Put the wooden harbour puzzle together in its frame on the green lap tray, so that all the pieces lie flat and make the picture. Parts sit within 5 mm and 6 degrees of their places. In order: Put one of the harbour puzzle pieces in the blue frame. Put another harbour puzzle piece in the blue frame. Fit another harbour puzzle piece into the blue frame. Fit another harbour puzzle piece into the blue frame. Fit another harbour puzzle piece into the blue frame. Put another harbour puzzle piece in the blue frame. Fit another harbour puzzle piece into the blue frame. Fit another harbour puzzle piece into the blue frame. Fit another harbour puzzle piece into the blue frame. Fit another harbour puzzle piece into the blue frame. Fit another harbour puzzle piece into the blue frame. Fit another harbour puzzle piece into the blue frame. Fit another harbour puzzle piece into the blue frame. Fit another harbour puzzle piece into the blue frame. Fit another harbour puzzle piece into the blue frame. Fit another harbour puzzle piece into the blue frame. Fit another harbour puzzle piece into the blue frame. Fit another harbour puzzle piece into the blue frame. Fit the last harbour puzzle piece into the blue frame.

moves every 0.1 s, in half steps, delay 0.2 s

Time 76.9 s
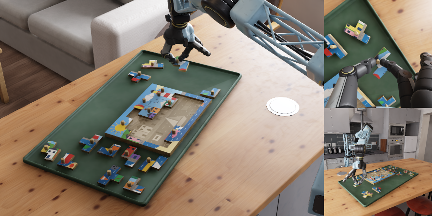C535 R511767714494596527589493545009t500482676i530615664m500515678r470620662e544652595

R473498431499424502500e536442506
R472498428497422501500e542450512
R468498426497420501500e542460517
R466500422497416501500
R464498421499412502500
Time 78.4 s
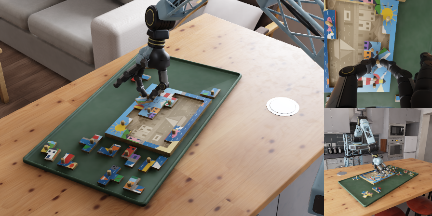C535 R483767652484596479407493537009t500482676i530615665m500515678r470620662e558632598

R482504458498454499500e476514485
R488508471498470499500e479514489
R492514483500482500500
R495516492500492500500
R499512497
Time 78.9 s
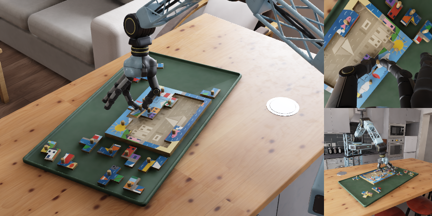C535 R477768638498596473401494485009t500482676i530615665m500515678r470620662e552636595

R500508500
hold
R500500500
hold
hold
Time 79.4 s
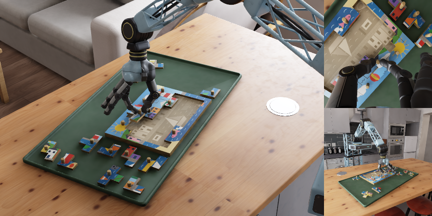C535 R477771637499596473402494481009t500482676i530615665m500515678r470620662e551638595

hold
R497502501502498497500
R497506501504498493500
R496508500
R500506500
R503506502
R502506501
R498506499
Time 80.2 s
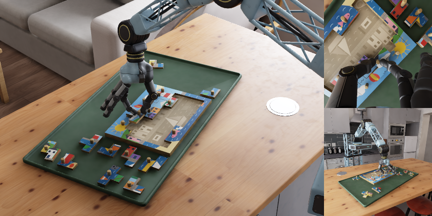C535 R476772637502597475402497480009t500482676i530615665m500515678r470620662e548640593

hold
R501502498
hold
R503502499
R502502501
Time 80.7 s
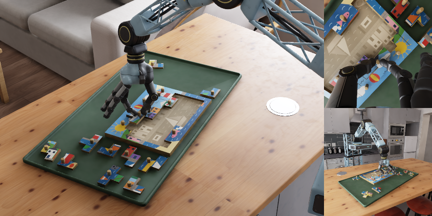C535 R476773637502597475402497480009t500482676i530615665m500515678r470620662e548641594

R501504503
R498506503
R499506502
R500504500
R500502500
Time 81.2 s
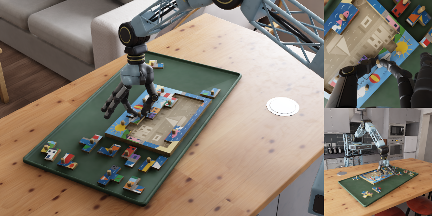C535 R476774638502597475402497480009t500482676i530615665m500515678r470620662e548642594

hold
hold
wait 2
Rt500501500m500499500
R500498500t500499500m500499500
Rm500501500
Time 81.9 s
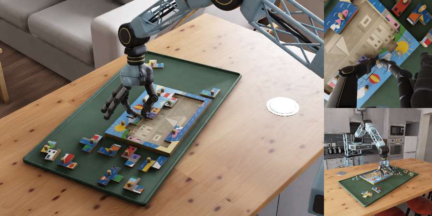C535 R476775638502597475402497480009t500482676i530615665m500515678r470620662e548642594

Rt500499500
Rt500499500m500502500
Rt500498500
Rt500495500i500502499m500505500r500501499
R500492500t500492500i500505496m500508500r500503497
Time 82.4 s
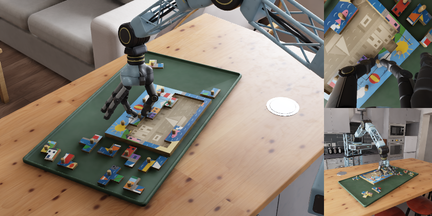C535 R476774638502597475402497480012t500481676i530615665m500516678r470620662e548642594

R500482500t500492500i500506495m500509500r500504496
R498476496502498501500i500505495
R492480490503494499500i500503497
R476486478503486499500
R458490462503474502500
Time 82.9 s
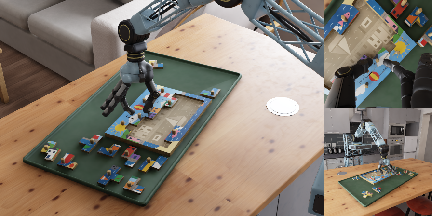C535 R476771637502597476402497479030t500473676i530618663m500526678r470619662e548640593

R440492446505462503500
R427496433507454504500
R417500422508448505500
R412502419507444507500
R410500418506442509500
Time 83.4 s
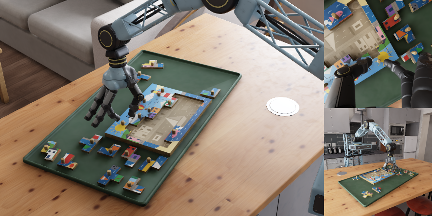C535 R461769625506598481413496451031t500472676i530616665m500526678r470619662e542640586

R410498418506442509500
R410500418505442510500
R411500416504444512500
R410500418503444511500
R410500418503442511500
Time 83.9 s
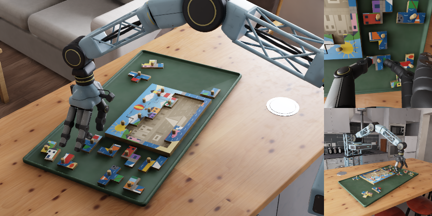C535 R438769603506599490451495413032t500472676i530616665m500526678r470619662e530647574

R416500424501446510500
R430500435499454509500
R445502452499466509500
R462504467500476507500
R477504481500484504500
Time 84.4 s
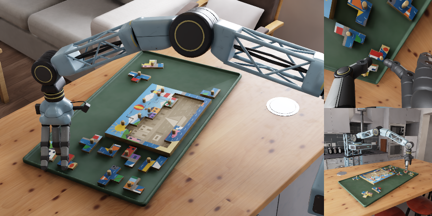C535 R416769584502600493497493400032t500472676i530616665m500526678r470619662e521660562

R489504488499492502500
R495504497
R498502499
hold
hold
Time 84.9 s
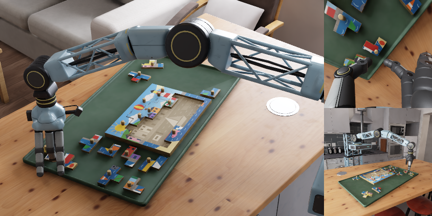C535 R411770580501600493507493400032t500472676i530616665m500526678r470619662e518665559

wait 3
R510508504t500503500i500509492m500497500r500506495
R517516506t500506500m500495500
R521522508m500495500
R519524507t500506500m500494500
R513524506500498500500t500506500m500494500
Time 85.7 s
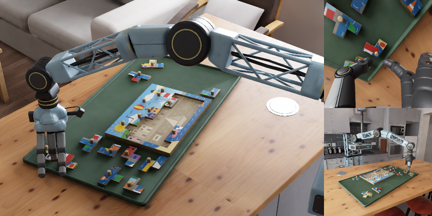C535 R413772581501600493507493400028t500474676i530619662m500524678r470622660e519664560

R510520504t500505500m500495500
Rt500505500m500494500
Rt500505500m500494500
Rt500505500m500499500
Rt500502499i500504496m500497499
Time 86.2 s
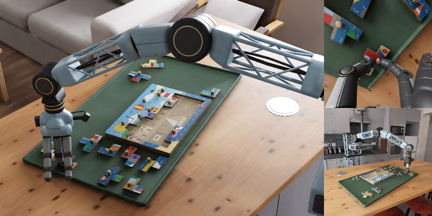C535 R416777582501600493508493401012t500482676i530620661m500517678r470624657e520663562

Ri500502498m500496498r500498502
Ri500501499r500497503
Ri500501499r500496503
Rr500497503
R500498500
R500486500i500502498m500497499r500496503
R502472501r500498502
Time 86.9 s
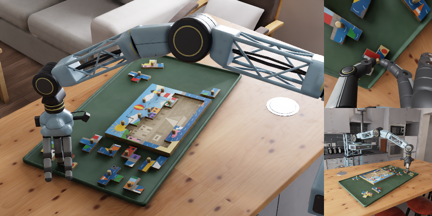C535 R416777582501600493508493401009t500483676i530617664m500515678r470620661e519663562

R510460504
R520460506r500498501
R542468512500502500500r500501499
R565480520
R591488528500502500500r500499501
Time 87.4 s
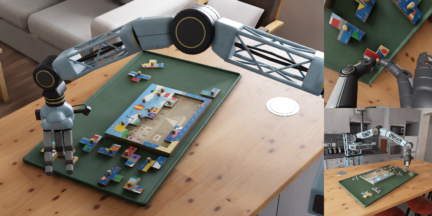C535 R418770582501600493508493401009t500483676i530615666m500515678r470618663e522656563

R607494532
R618498534498502499500
R621500536498504499500r500499500e563422532
R625500538e563428528
R625498538
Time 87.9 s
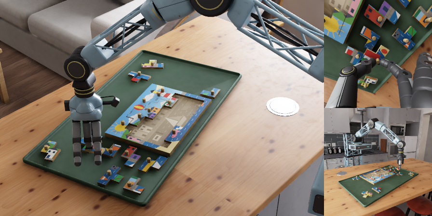C535 R445768590500600493506493400009t500483676i530614666m500515678r470616664e538629573

R626498536499502497500r500500501
R623498537
R609500533498502499500
R592500527498502499500r500500499
R567504521r500503498
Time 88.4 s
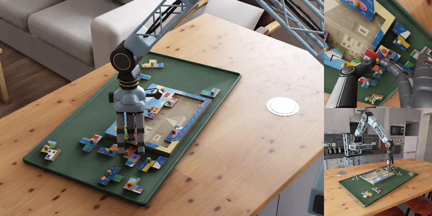C535 R475768599500600493504493400009t500483676i530614666m500515678r470616664e552616579

R544506513r500502498
R524512508r500499500
R512516503501502498500
R506514501
R500508500
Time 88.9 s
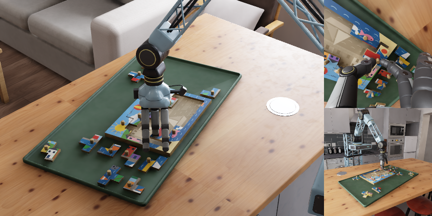C535 R491769604500600493503493400009t500483676i530614666m500515678r470617664e561611583

R500504500
hold
hold
hold
hold
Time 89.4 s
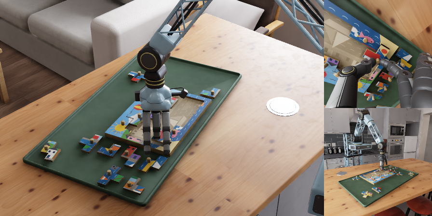C535 R492771604500600493502493400009t500483676i530614666m500515678r470615664e560612584

R501502498
R501504494500498500500
R501504494
R501504498
R500508500
R500510500
R502508497
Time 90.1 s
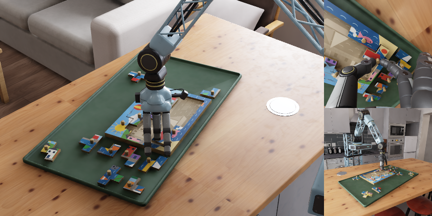C535 R492772603500600493503493400009t500483676i530614666m500515678r470615664e559613583

R503506495
R502506497
R502508497
R501506498
hold
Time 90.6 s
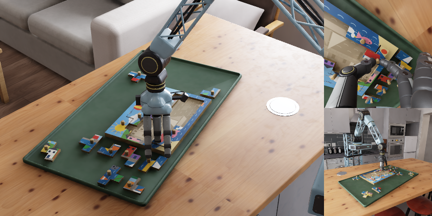C535 R492774603500600493503493400009t500483676i530614666m500514678r470615664e559614584

hold
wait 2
Rt500501500i500503498m500499500
Rt500501500i500501500m500499500
Rt500499500m500501500
hold
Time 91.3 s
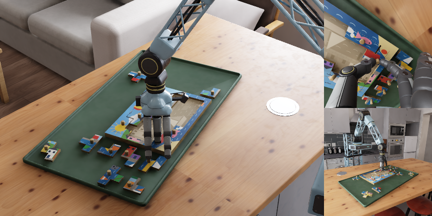C535 R493775602500600493503493400009t500483676i530615665m500515678r470615664e558614584

R500500500t500498500m500502500
Rt500498500
Rt500494500m500505500
R500494500t500489500i500506495m500508500r500505497
R500482500t500486500i500507494m500509500r500507495
R499476494t500492500i500509493r500507494
R494476487t500498500i500508493r500505496
R484484469499502497500i500505496
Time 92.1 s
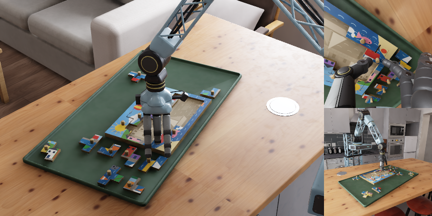C535 R492773602500600493503493400030t500471676i530617664m500524678r470620661e559613583

R470488446500502496500i500504497r500502498
R458492420500502493500
R446496398501502491500
R439500386501502491500e437510427
R434500379499502490500e436514422
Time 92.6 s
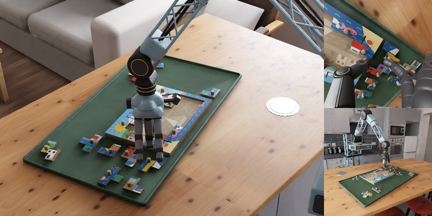C535 R486769589504600493501493400032t500471676i530624658m500526678r470624657e555611576

R437500382499502490500e443518429
R444500397501502491500i500502498
R458502420
R470502443499500497500
R483502466499500497500
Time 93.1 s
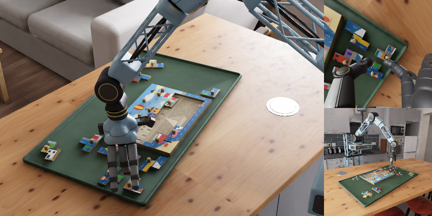C535 R470769560512599493498494400032t500471676i530623658m500526678r470624657e540615558

R492504483
R495504492
hold
hold
R500500500
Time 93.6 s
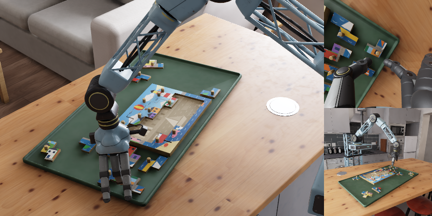C535 R466770553514599493498494400032t500471676i530623659m500526678r470624657e536617553

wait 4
R509508501t500503500i500502498m500496500
R516518501t500505500m500494500
R521524501
R520526503t500505500m500494500
R513524501t500505500m500494500
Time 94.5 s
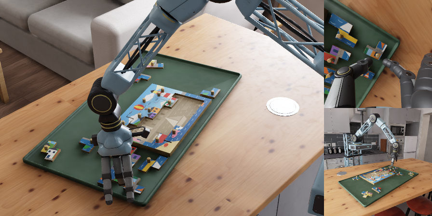C535 R468773553513599493498493400025t500474676i530622659m500522678r470624657e536618553

R507520500498502499500t500505500m500494500
Rt500505500m500494499
R502504501500500500500t500505500m500494499
Rt500504500m500499499
Rt500505500
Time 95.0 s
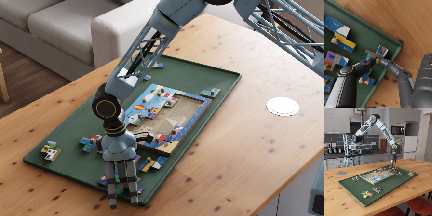C535 R471777553514599492497493400012t500481676i530622659m500515678r470624657e535620554

Rt500500499m500498499
Rt500500499i500501499m500494499r500498502
Ri500499500r500497503
Ri500499501m500495499r500497503
R500498500t500501500r500495504
R500486500i500501499m500497499r500494505
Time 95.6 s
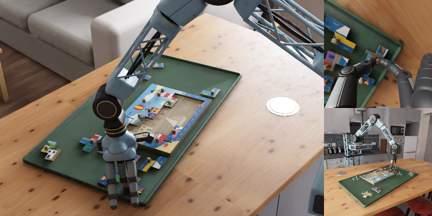C535 R471777553514599493498493400009t500482675i530621661m500514678r470623658e535620554

R501472503
R504462509
R506460520t500502500i500498501
R511468542
R519480568i500497502r500499501
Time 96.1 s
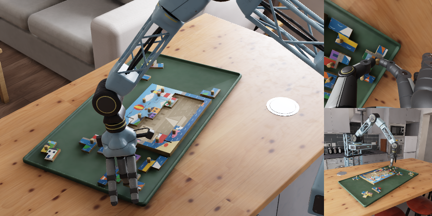C535 R471772554513599493498493400009t500481676i530619662m500513678r470617664e537617554

R525490591
R529498608
R532502619500502500500
R535500626
R535500628e529512556
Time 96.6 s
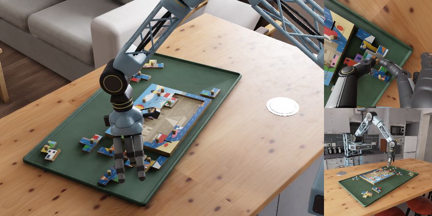C535 R476767573514599493498493400009t500482676i530616664m500513678r470616665e544614564

R536500627
R533500624500502500500
R535500626
R535500628
R534502623
